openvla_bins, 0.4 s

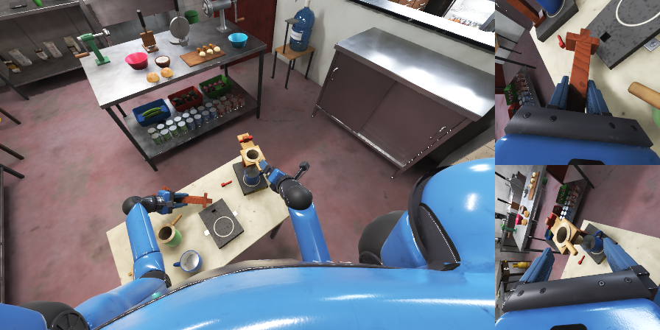R 98 19 745, -21 -35 91, 80 48 37, 94. L -299 163 887, 57 4 82, -12 99 4, 34. Base. Camera 943, 0 -54 -84

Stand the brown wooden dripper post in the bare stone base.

128 128 128 128 128 128 255 141 126 117 163 130 177 0 128 128 128
